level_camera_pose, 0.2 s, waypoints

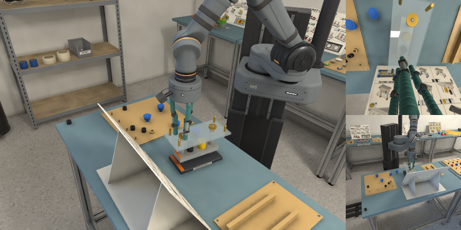R 43 536 738, 0 100 0, 98 0 -19, 33. Base. Camera 678, 1 54 84, 100 -2 0
R511634435500600500598500481033 B500500500

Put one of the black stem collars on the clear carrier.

R511629435500600500598500481032
